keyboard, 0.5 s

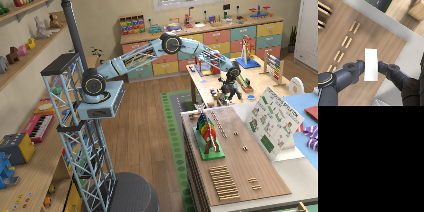R 369 940 1664, -11 96 25, 85 -4 53, 15, tips 0 -21 175, 30 103 173, 0 18 178, -30 106 171. Camera 1071, -6 48 87, 99 12 0

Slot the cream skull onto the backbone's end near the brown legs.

> a25 r33 s64 k1 q21 j3 x15 ring 0 -5 3
